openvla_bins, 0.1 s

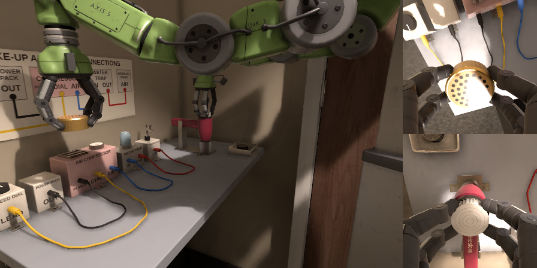R 16 -88 954, 0 97 24, -46 21 -86, 26, tips 19 -21 146, 18 21 146, -18 23 146, -18 -23 146. L -271 -27 501, 1 97 24, 75 -16 64, 39, tips 19 28 145, 18 -28 145, -18 -28 146, -18 28 146. Base. Camera 1107, 0 -97 -23

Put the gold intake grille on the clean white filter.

128 128 128 128 128 128 22 128 128 128 128 128 128 128 128 128 128 128 128 128 128 128 128 128 128 50 128 128 128 128 128 128 128 128 128 128 128 128 128 128 128
